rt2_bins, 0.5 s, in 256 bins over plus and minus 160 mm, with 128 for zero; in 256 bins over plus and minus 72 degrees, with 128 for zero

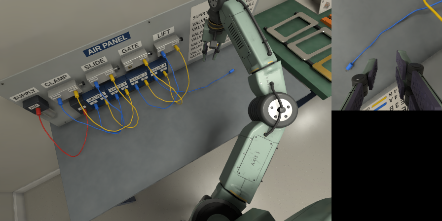R 730 -341 209, 2 -1 -100, 67 74 1, 28. Base. Camera 338 38 753, 42 -15 -89, -48 -88 -8

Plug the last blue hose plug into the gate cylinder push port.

0 119 45 65 128 127 75 196 128 128 128
